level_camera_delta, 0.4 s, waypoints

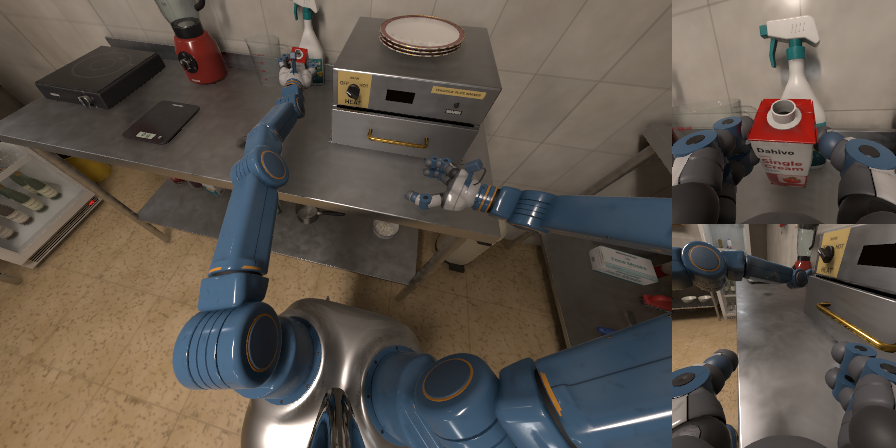R 212 407 369, -81 21 55, 56 0 83, 85, tips 0 -55 116, 15 53 117, -15 53 117. L -130 374 878, 5 -13 99, 100 3 -4, 47, tips 0 36 116, 15 -35 117, -15 -32 117. Camera 495, 0 85 52, 100 0 0

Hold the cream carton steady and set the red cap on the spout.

R499500500500501500501t500499500i500500500m500500500 L500510500501500500486t500491498i498510497m502503500
